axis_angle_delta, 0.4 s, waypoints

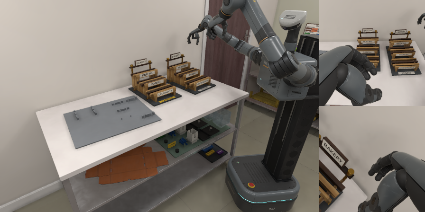R 422 -746 323, 3 -3 -100, 73 -68 4, 60, tips 16 8 124, 27 85 125, 6 84 125, -13 40 67. L 467 -3 522, -40 -34 -85, -76 64 10, 29, tips 17 -24 123, 26 -70 125, 6 -70 124, -15 -70 121. Base. Camera 885 1125 728, -7 -87 -48, -100 9 -3

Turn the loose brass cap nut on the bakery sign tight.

done
